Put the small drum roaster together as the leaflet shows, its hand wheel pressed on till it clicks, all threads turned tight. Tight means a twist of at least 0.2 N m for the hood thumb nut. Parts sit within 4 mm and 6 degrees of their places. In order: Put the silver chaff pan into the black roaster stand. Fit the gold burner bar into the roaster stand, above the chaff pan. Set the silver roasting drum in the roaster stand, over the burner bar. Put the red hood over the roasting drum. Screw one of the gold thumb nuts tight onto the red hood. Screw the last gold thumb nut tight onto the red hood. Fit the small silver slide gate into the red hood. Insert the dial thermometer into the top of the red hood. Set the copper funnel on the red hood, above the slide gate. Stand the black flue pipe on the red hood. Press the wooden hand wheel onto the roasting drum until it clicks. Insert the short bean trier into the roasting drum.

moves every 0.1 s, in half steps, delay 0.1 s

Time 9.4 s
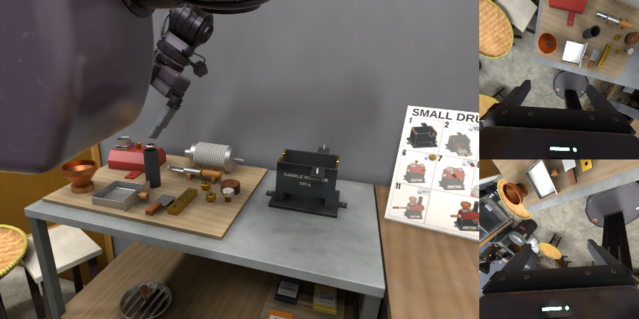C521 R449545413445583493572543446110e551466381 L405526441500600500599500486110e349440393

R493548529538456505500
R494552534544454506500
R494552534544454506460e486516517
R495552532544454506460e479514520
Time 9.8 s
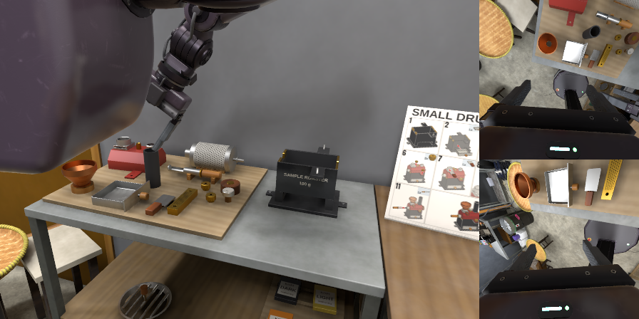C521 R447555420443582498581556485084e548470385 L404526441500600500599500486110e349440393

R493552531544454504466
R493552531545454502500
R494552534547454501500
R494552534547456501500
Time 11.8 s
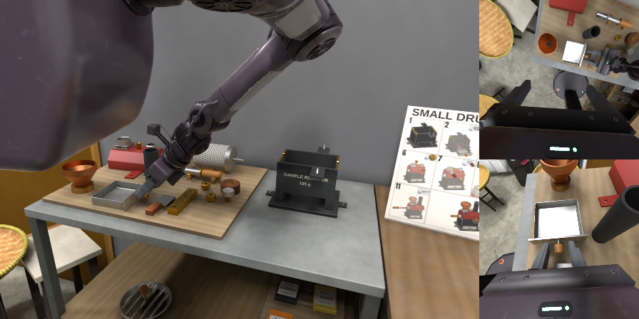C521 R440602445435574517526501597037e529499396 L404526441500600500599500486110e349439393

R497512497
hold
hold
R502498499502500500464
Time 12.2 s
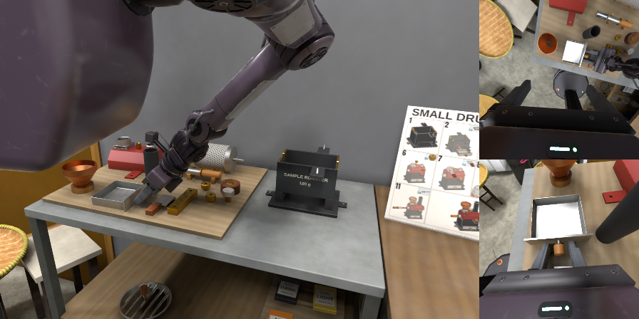C521 R439606445435574517526501597037e527502396 L404526441500600500599500486110e349439393

hold
hold
hold
hold
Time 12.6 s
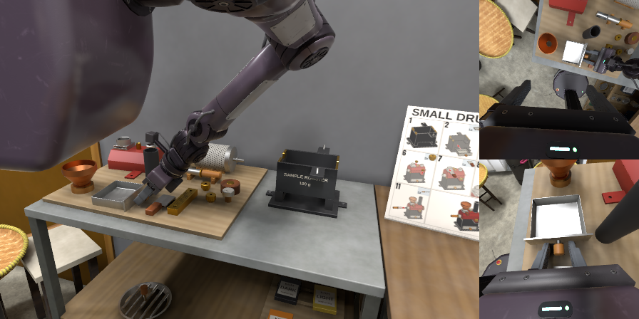C521 R439606445435574517526500597030e527502396 L404526441500600500599500486110e349439393

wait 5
R502498499
hold
hold
R502474499
R502448492
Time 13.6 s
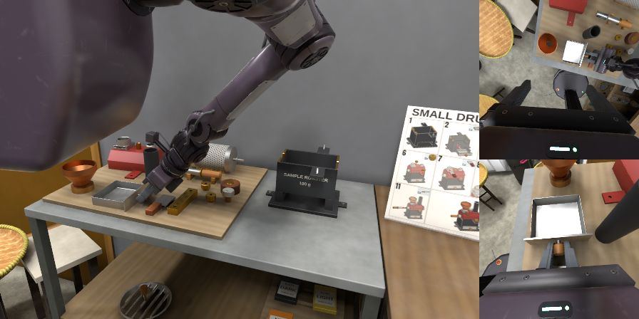C521 R439605445435574517526500597019e527502396 L404526441500600500599500486110e349439393

R499440469
R499448444
R499456442
R499468452
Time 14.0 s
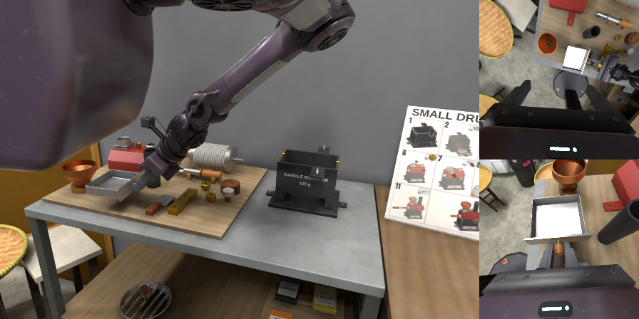C521 R439593437436574518526500596019e534494395 L404526441500600500599500486110e349439393

R498484473
R500494492
hold
hold
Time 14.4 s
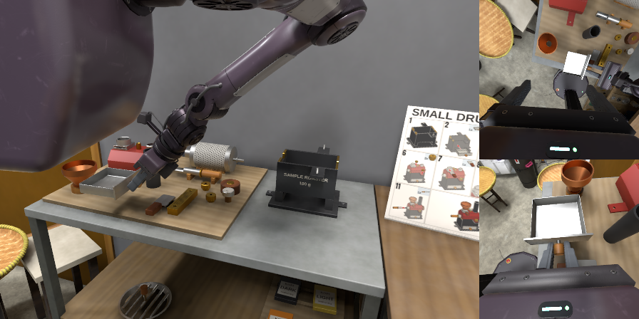C521 R439590433436574517526500597019e537492393 L404526441500600500599500486110e349439393

B500501499
R501498496500500502500 B499506490
B496516474
B494528457
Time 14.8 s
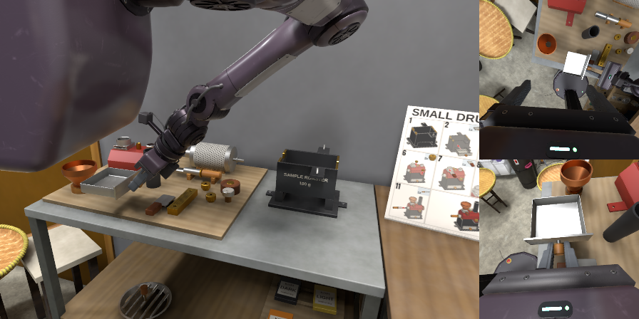C521 R440590433435574518528501596019e537492392 L406526442500600500599500484110e349439394

B493536446
B492540440
B492540440
B493536445
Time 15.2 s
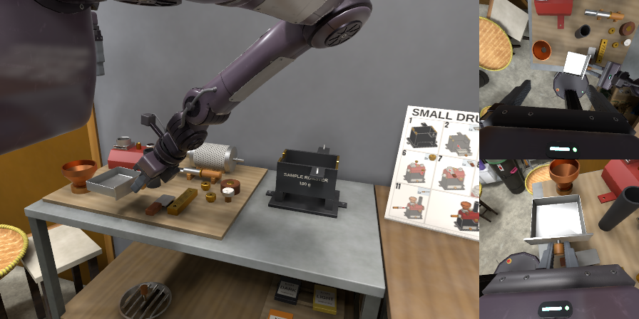C521 R442590430440574529544501590019e532492375 L410526446500600500595500467110e346439407

B495527457
B497517473
B499506490
hold
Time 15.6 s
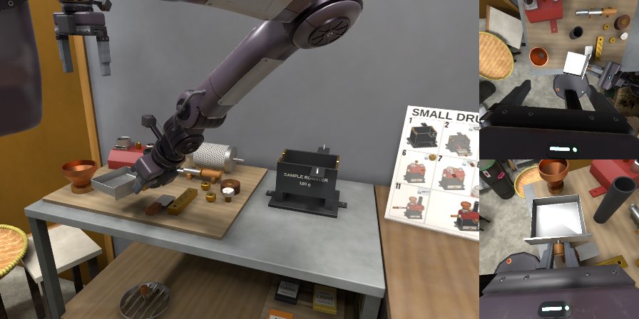C521 R444591430443574536554501584019e526492362 L413526448500600500590500457110e347439419

hold
hold
hold
hold
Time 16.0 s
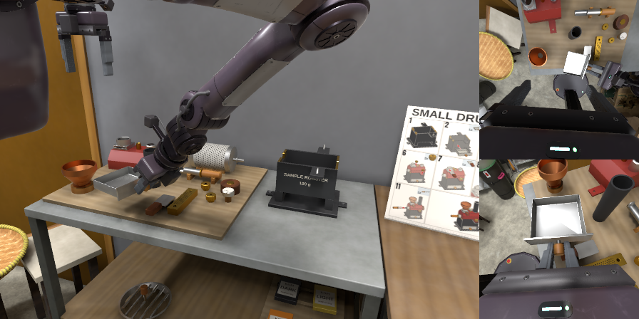C521 R445590429443574536554501584019e526492362 L415526448500600500590500457110e347439419

hold
hold
hold
R535492490499514498500
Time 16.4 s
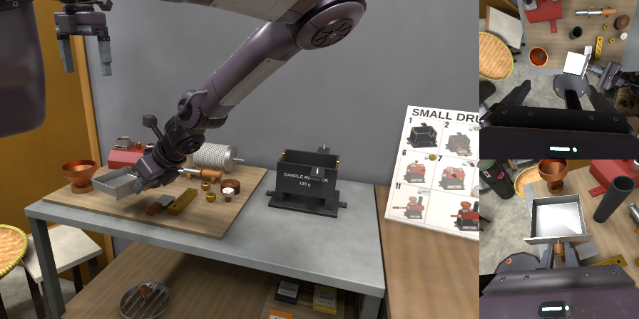C521 R444590429443574536554501584019e526492362 L414526448500600500590500457110e346439419

R570486483495528497500
R596482477493538496500
R613480475491544494500e549492423
R621484473493548494500
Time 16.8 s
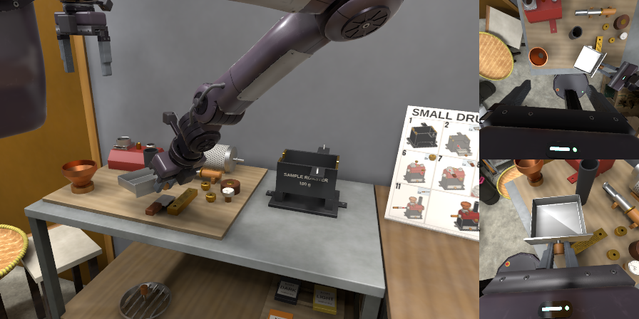C521 R461588426455578544572502569019e533489353 L414526448500600500590500457110e346439419

R624490471493550494500
R621494473497550495500
R621498475499548496500
R621504473501548496500
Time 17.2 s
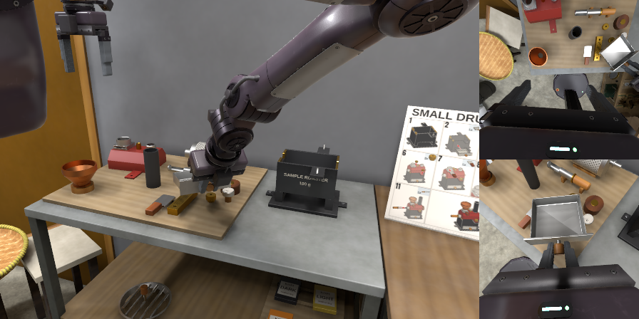C521 R488586420477581554593501537019e542487334 L414526448500600500590500457110e346439419

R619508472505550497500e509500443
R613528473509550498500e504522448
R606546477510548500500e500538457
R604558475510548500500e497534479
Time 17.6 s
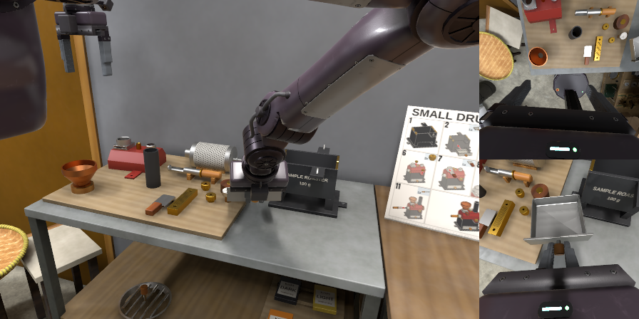C521 R515591415501579561600499500019e545489319 L414526448500600500590500457110e346440419

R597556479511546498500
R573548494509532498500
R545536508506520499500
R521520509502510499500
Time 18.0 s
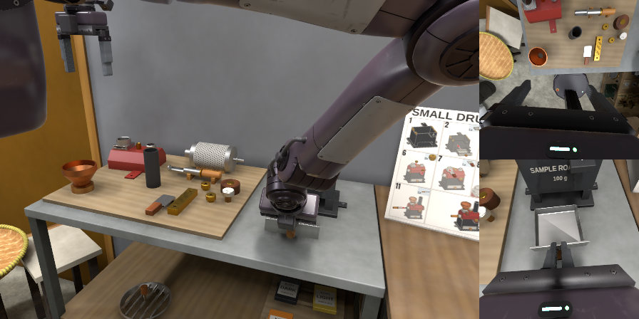C521 R534602413520574564596500470001e544496317 L414526448500600500590500457110e347439419

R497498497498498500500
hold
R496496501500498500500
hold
